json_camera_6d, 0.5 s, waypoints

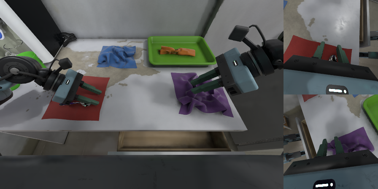R 175 -27 326, -61 33 72, 20 -82 54, 24. L -180 11 402, 70 38 60, 1 84 -54, 40. Base. Head 0 57. Camera 496, 0 -54 -84
{"right": {"position": [0.175, -0.027, 0.326], "rotation": [-0.768, -0.471, -0.433, 0.197, -0.818, 0.540], "gripper": 0.024}, "left": {"position": [-0.180, 0.011, 0.402], "rotation": [0.713, -0.385, -0.586, 0.007, 0.840, -0.543], "gripper": 0.040}, "base": [0.000, 0.000, 0.000], "head": [-0.002, 1.001]}

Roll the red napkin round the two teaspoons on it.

{"right": {"position": [0.173, -0.009, 0.316], "rotation": [-0.713, -0.386, -0.586, 0.007, -0.839, 0.545], "gripper": 0.024}, "left": {"position": [-0.180, 0.015, 0.409], "rotation": [0.713, -0.384, -0.586, 0.006, 0.840, -0.543], "gripper": 0.040}, "base": [0.000, 0.000, 0.000], "head": [-0.004, 0.999]}
